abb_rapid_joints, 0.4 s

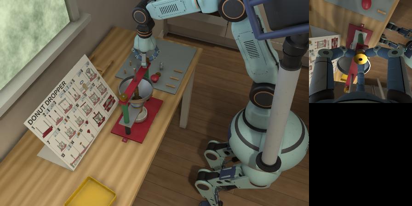R joints 2 15 92 1 63 -168, 480 -13 253, 0 1 -100, -97 24 0, 26, tips 0 -21 132, 19 9 132, -17 12 132. Torso joints 229. Base. Camera 86 862 1120, 24 -60 -77, -93 -37 0
MoveAbsJ [1.8,14.8,92.4,0.8,63.3,-168.3], vmax, fine, tool0;
g_MoveTo 26.2;
Set_thumb [0.0,-21.3,131.6];
Set_index [18.7,9.4,132.3];
Set_middle [-17.4,11.8,132.4];
Set_torso [229.4];
Set_base [0.0,0.0,0.0];

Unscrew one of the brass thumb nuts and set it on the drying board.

MoveAbsJ [1.8,14.1,91.2,0.8,65.2,-168.0], vmax, fine, tool0;
g_MoveTo 11.4;
Set_thumb [0.0,-15.4,128.5];
Set_index [7.7,5.4,126.3];
Set_middle [-8.4,6.8,126.4];
